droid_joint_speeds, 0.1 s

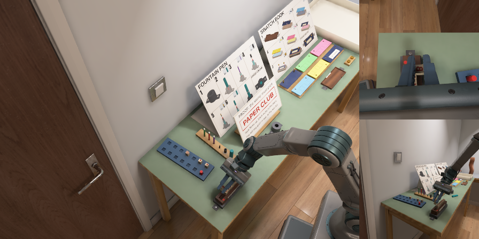R joints -7 27 -17 120 77 51 33, 548 87 98, 29 63 -72, 95 -25 17, 13. Torso joints 455. Base. Camera 350 627 1389, 33 -48 -81, -88 -47 -7

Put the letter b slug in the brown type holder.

[-0.07, 0.06, 0.01, 0.09, 0.19, -0.06, -0.16, 1.00, 0.002, 0.000, 0.000, 0.00]
